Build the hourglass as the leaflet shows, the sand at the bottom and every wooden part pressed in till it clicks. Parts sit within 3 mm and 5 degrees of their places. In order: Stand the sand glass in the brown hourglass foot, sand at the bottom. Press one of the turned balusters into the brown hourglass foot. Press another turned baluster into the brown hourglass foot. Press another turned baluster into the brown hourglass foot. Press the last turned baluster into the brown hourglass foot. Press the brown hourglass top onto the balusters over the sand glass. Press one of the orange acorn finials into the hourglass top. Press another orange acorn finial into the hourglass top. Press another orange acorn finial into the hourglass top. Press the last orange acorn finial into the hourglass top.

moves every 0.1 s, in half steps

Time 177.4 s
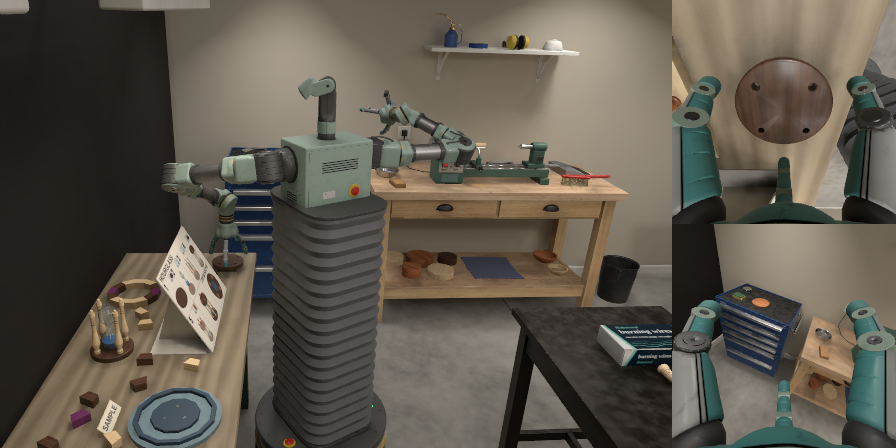C522 R554618858462519591590530531142t500418647i571541647m429541647e629633766 L399751761500600500582500558142t500582647i571459646m429459646e365654712

hold
L498512496t500496499i496502500m504503500
L498524496t500495499i495503500m505503500
L498532496t500496500m505503500
L500530498t500496500i496503500m504502500
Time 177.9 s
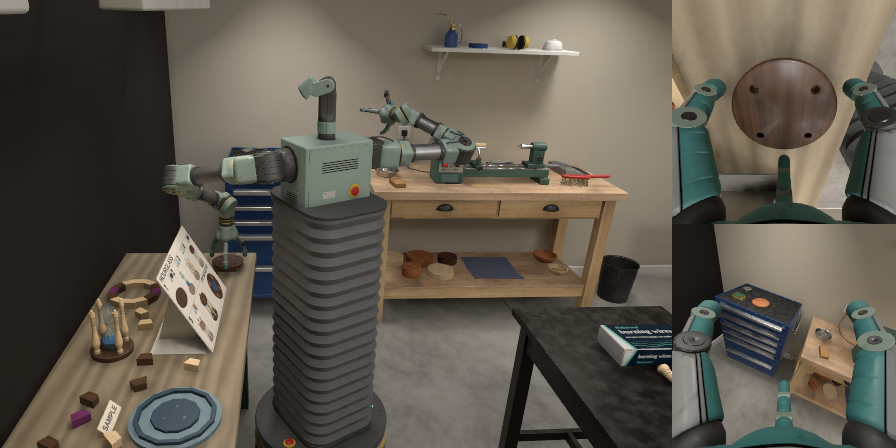C522 R554618858462519591590530531142t500418647i571541647m429541647e629633766 L399754760500600500582500558138t500577646i566462647m433462647e365656712

L500520498t500496500i496503500m505503500
Li496503500
Lt500497500i496502500m504502500
Lt500497500i496502500m504502500
Lt500497500i496502500m504502500
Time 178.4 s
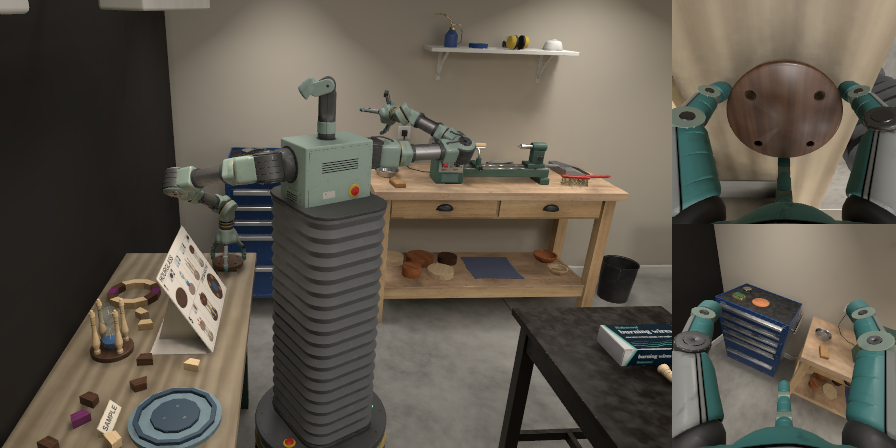C522 R554618858462519591590530531142t500418647i571541647m429541647e629633766 L399757760500600500582500558125t500572646i561465646m439465646e366658712

Lt500496500i500499500m500500501
Lt500484503i478513502m522513502
Lt500465501i454526495m546526495
Lt500451495i438537482m563536481
hold
Lt500451494i439535482
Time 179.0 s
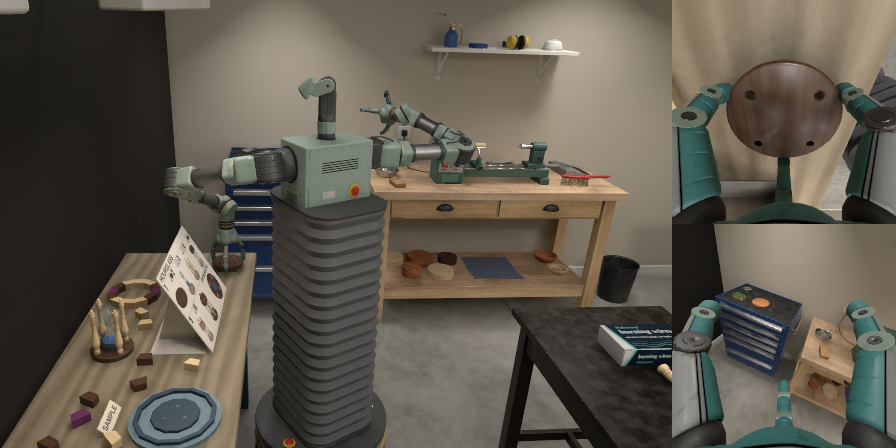C522 R554618858462519591590530531142t500418647i571541647m429541647e629633766 L399757760500600500582500558120t500569647i559466647m442466647e366658712

Lm560535482
Lm560536482
L498496496
L496480496
L490464492500498500500
L464456478500494500500
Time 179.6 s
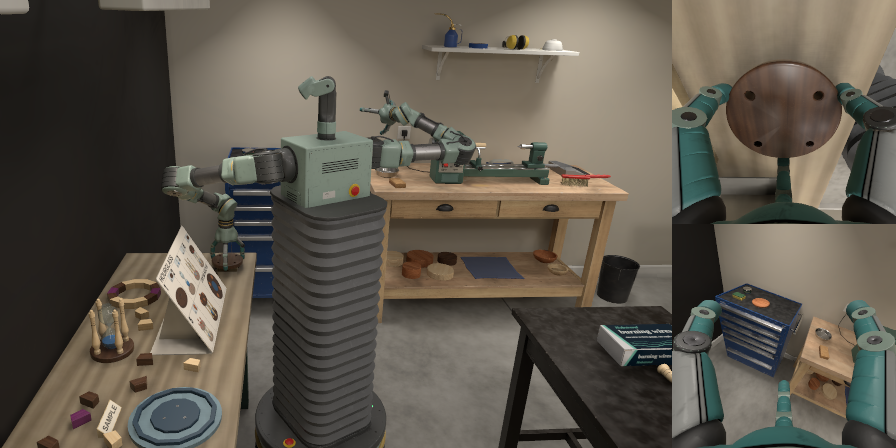C522 R553618858462519591590530531142t500418647i571541647m429541647e629633766 L398754760500600500582500558120t500568647i559465647m442465647e365657711

L434456460500488500500
L408460446500482500500
L398462440500480500500
L394464438500478500500
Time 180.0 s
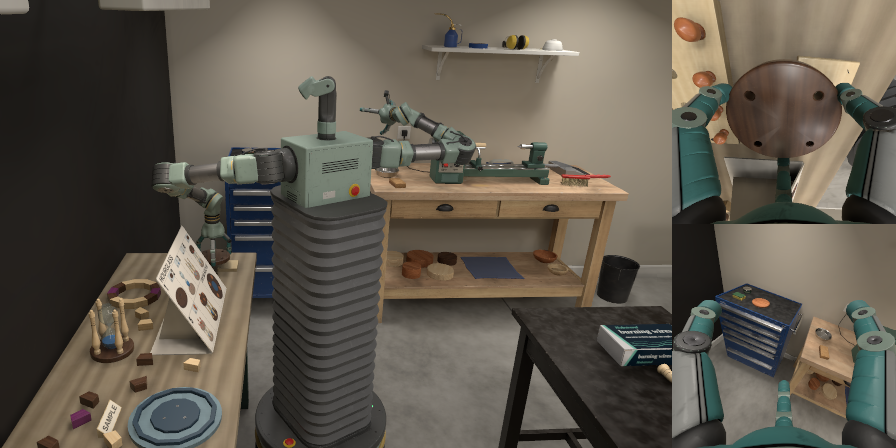C522 R553618858462519591590530531142t500418647i571541647m429541647e629633766 L384747752500600500576500565120t500568647i559465647m442465647e361650698

L394466440500478500500
L396466438500478500500
L400464436500478500500
L404462430500476500500
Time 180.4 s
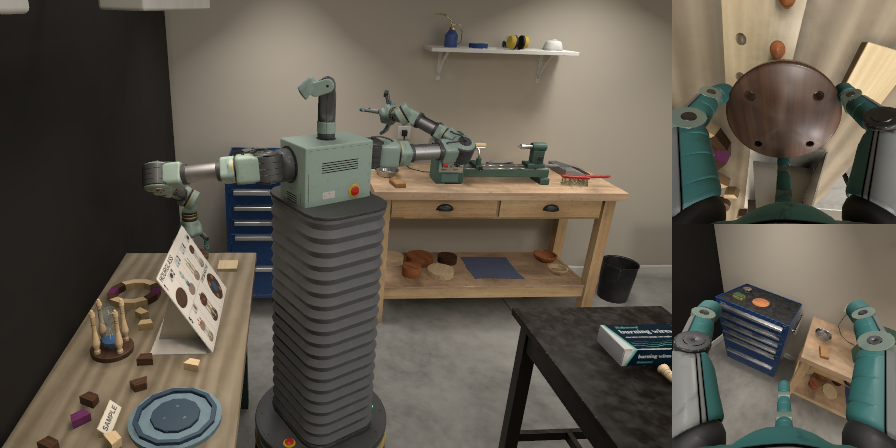C522 R553618858462519591590529531142t500418647i571541647m429541647e629633766 L365742741500600500566500575120t500568647i559465647m442465647e359645682

L408462422500474500500
L418462410500472500500
L428462402500470502500
L444462394500468502500
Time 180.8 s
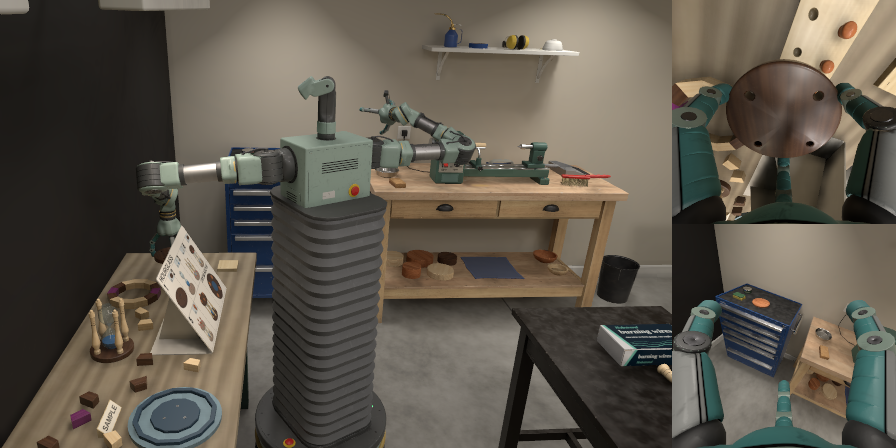C522 R553618858462519591590529531142t500418647i571541647m429541647e629633766 L349735726500600500552500585120t500568647i559465647m442465647e360641666

L454462390500468502500
L470462384500466500500
L480464382500466500500
L494466380500466500500
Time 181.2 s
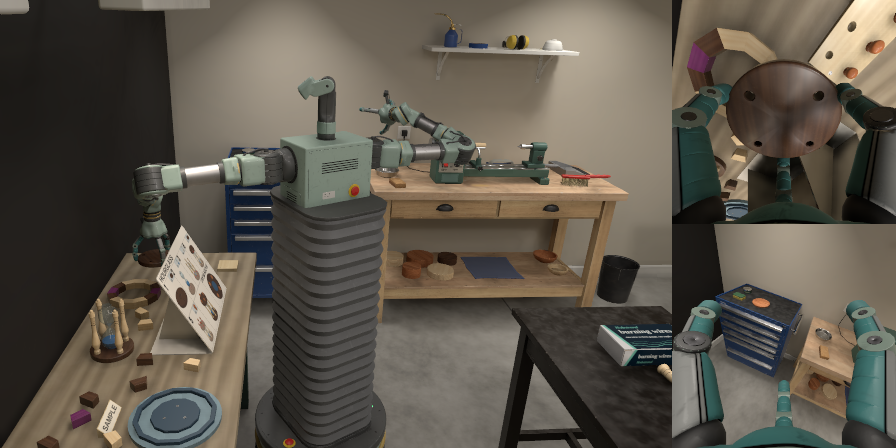C522 R553618858462519591590529531142t500418647i571541647m429541647e629633766 L342729706500600500533500594120t500568647i559465647m442465647e366638647

L502468378498466500500
L510470378498466500500e564498402
L514470378500466500500e570502402
L518472378500466500500e576504406
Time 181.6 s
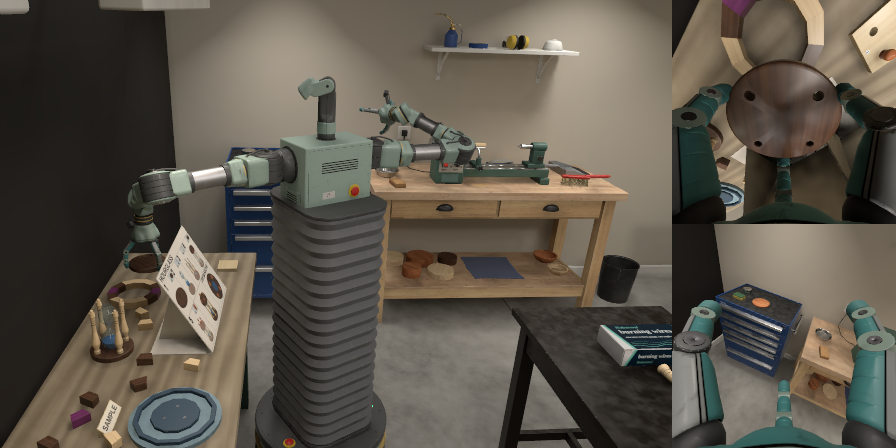C522 R553618858462519591590529531142t500418647i571541647m429541647e629633767 L343724684500600500513500599120t500568647i559465647m442465647e377637629

L516472376500464500500e578500414
L514474376498464500500e578500424
L512476378500466500500
L510478378500466500500
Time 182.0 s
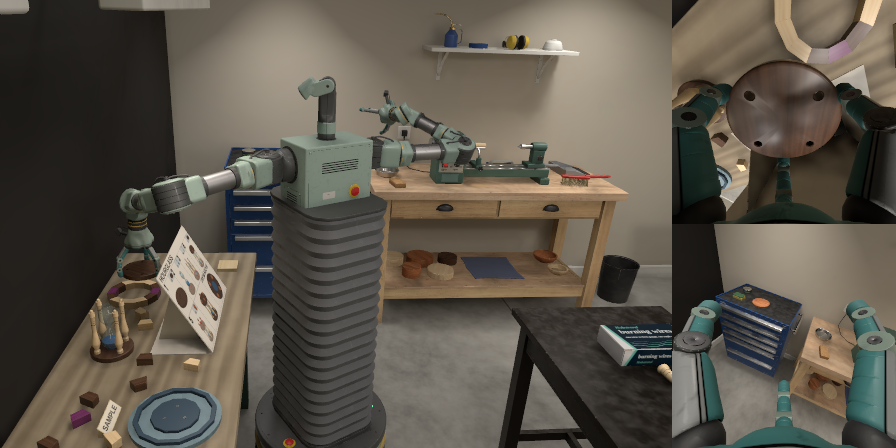C522 R553618858463519591590529531142t500418647i571541647m429541647e629633767 L345720662500600500490500600120t500568647i559465647m442465647e392637614

L506480376500466500500
L502482374498464500500e566494456
L500484374498464500500i439537482m561536482
L496488376500464500500
